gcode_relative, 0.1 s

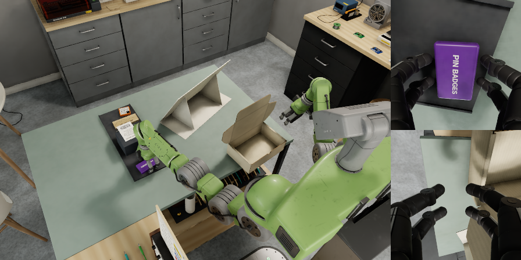R 511 -373 987, 26 25 -93, -11 97 23, 28, tips 18 -22 147, 18 21 147, -18 22 146, -18 -22 147. L 689 326 886, 7 1 -100, -99 -15 -7, 65, tips 19 41 146, 18 -40 146, -18 -40 147, -18 40 147. Base. Camera -147 569 2075, 57 -35 -75, -51 -86 1

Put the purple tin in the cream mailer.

T1 G91 G1 X0.0 Y0.0 Z0.0 A0.0 B0.0 C0.0 S28.0
T2 G91 G1 X0.0 Y0.0 Z0.0 A0.0 B0.0 C0.0 S63.0
T2 M100 (thumb) 0.0 -2.6 0.0
T2 M100 (index) 0.0 2.6 0.0
T2 M100 (middle) 0.0 3.0 0.0
T2 M100 (ring) 0.0 -2.7 0.0
